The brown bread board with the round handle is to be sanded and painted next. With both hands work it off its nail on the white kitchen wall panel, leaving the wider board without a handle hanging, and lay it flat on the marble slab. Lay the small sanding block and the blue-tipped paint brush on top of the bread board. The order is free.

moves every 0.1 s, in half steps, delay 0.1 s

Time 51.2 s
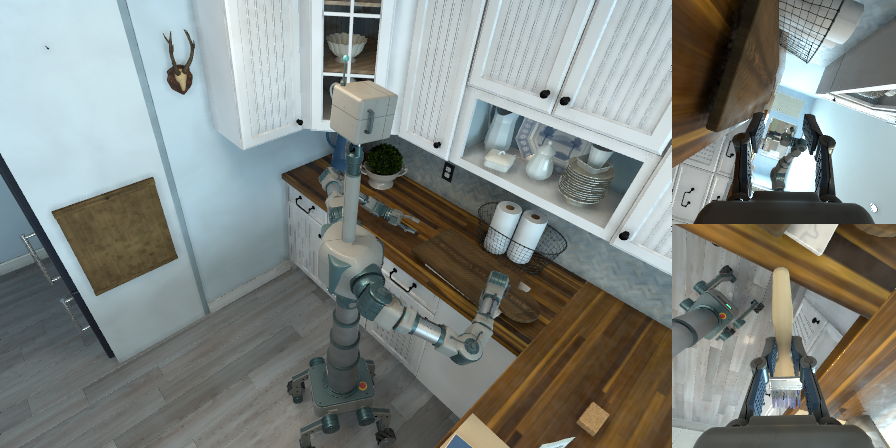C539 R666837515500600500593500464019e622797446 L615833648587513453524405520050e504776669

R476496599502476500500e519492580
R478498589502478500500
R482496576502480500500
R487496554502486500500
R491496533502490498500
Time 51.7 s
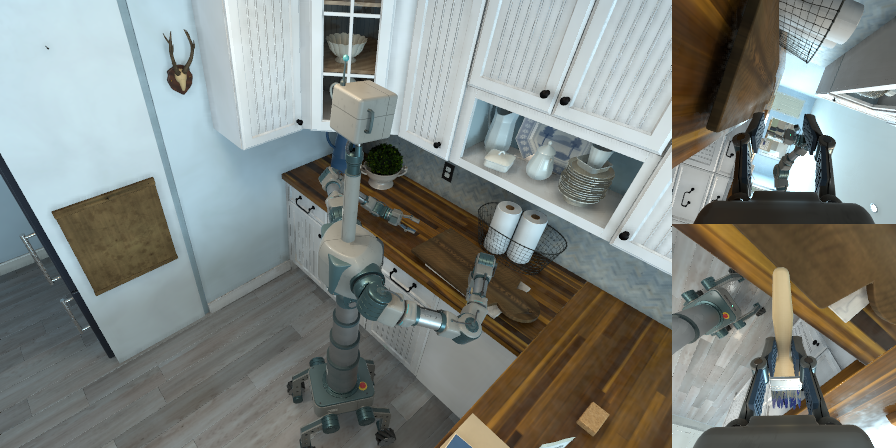C539 R661837539499600500599501484019e627796465 L615833648587512453524405520050e504776669

R495496513
hold
hold
hold
R497498497
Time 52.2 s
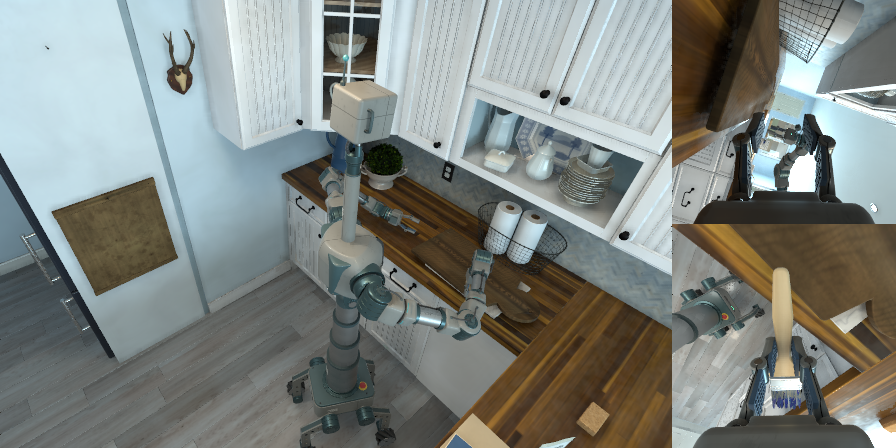C539 R660837542500600501599500487019e627796469 L615833648587513453524405520050e504776669

hold
R497498497498500500500 B501499503
B503493512
R500496498 B506485526
B510478540
B514472552
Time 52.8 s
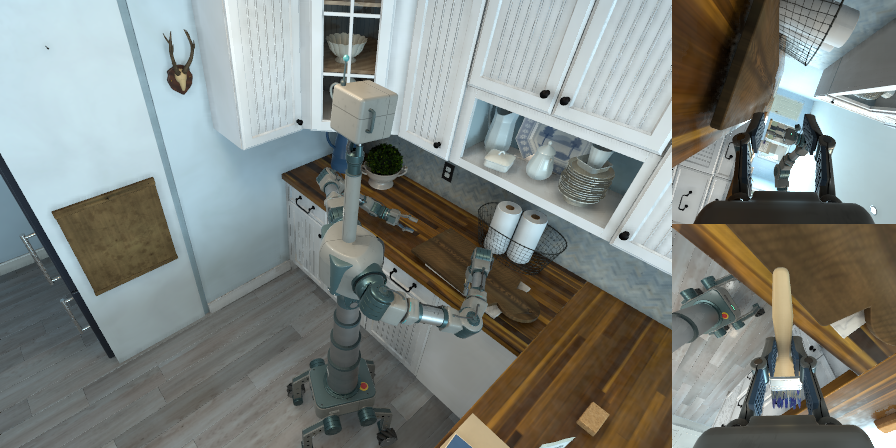C539 R661837546500600499600500490019e631796470 L612834650589512456523405521050e501776665

B517466561
B518462569
B519461574
B520460575
B521461574
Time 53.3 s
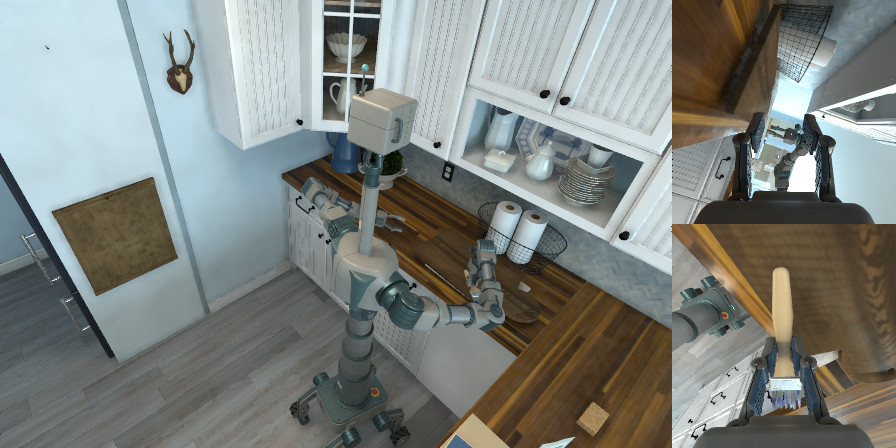C539 R667837560500600500599500514019e655796481 L595833650597513478518405525050e483776641

B519463570
B517467563
B514471554
B511477543
B508484530
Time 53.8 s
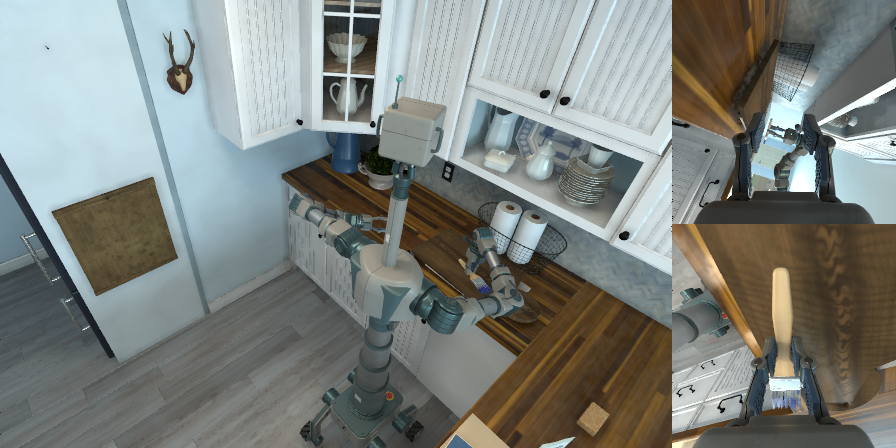C539 R669837578500600500593500537019e676795500 L578833648599513503511405529050e471776611

B504492515
hold
hold
hold
hold
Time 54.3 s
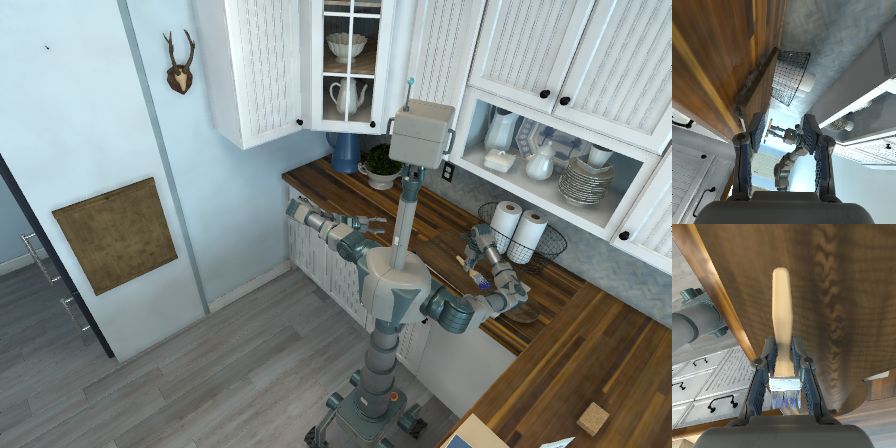C539 R669837583500600500590500543019e681795504 L574833647599513508510405530050e469776604

hold
hold
hold
hold
hold
